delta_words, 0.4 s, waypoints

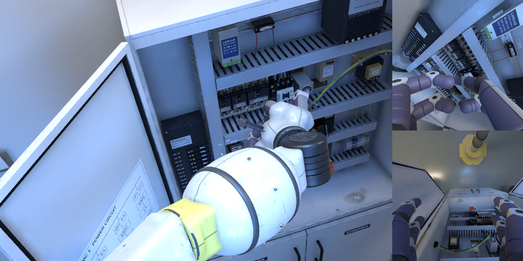R 513 620 736, 0 100 0, -97 0 -22, 202, tips 29 -117 235, 29 116 235, -29 116 235, -29 -116 235. L 86 723 785, -10 48 87, 48 -75 46, 0, tips 0 0 235, 29 -18 173, -29 -18 173, -29 18 173. Camera 2049, -11 68 73, 99 16 0

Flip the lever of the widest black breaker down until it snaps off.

R right 0 tipaway 0 L right 19 down 31 away 87 tipaway 15 ccw 10 tipright 5t500501500i500500500m500500500r500501500
